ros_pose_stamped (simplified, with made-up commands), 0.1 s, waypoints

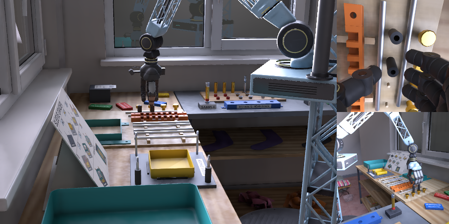R 708 -47 93, 6 -9 -99, 53 -84 11, 33, tips 0 -29 176, 30 27 178, 0 27 178, -30 27 178. Base. Camera -197 1828 627, 38 -88 -28, -92 -40 0
pose: {position: {x: 0.7081, y: -0.0472, z: 0.0928}, orientation: {x: 0.959, y: 0.277, z: 0.018, w: 0.054}}
gripper: {position: 0.0333}
thumb: {thumb_x: 0.0000, thumb_y: -0.0292, thumb_z: 0.1762}
index: {index_x: 0.0303, index_y: 0.0266, index_z: 0.1780}
middle: {middle_x: 0.0000, middle_y: 0.0275, middle_z: 0.1784}
ring: {ring_x: -0.0303, ring_y: 0.0265, ring_z: 0.1779}
base: {forward: 0.0000, left: 0.0000, turn_left: 0.000}

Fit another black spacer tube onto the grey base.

pose: {position: {x: 0.7021, y: -0.0548, z: 0.0610}, orientation: {x: 0.959, y: 0.277, z: 0.018, w: 0.053}}
gripper: {position: 0.0335}
thumb: {thumb_x: 0.0000, thumb_y: -0.0294, thumb_z: 0.1763}
index: {index_x: 0.0303, index_y: 0.0263, index_z: 0.1780}
middle: {middle_x: 0.0000, middle_y: 0.0279, middle_z: 0.1784}
ring: {ring_x: -0.0303, ring_y: 0.0266, ring_z: 0.1778}
base: {forward: 0.0000, left: 0.0000, turn_left: 0.001}
